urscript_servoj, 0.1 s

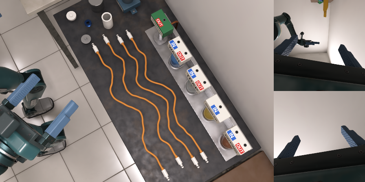R joints 36 76 17 139 -94 55 10, 376 -225 565, 83 55 -7, -53 77 -36, 110. L joints 18 22 14 142 -81 81 -30, 322 110 409, 25 -97 -7, 95 22 23, 110. Torso joints 420. Base. Camera 493 -404 1140, 7 21 -97, 94 -34 0
servoj([0.6344, 1.3271, 0.2964, 2.4307, -1.6326, 0.9673, 0.1669]) # right
rq_move(0) # right
servoj([0.3123, 0.3821, 0.2481, 2.4794, -1.4053, 1.4062, -0.5153]) # left
rq_move(0) # left
set_torso([0.420])
set_base([0.000, 0.000, 0.0000])

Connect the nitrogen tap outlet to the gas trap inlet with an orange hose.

servoj([0.6296, 1.3214, 0.3009, 2.4281, -1.6321, 0.9707, 0.1612]) # right
servoj([0.3145, 0.3822, 0.2432, 2.4781, -1.4090, 1.4053, -0.5143]) # left
set_base([0.001, -0.003, 0.0009])
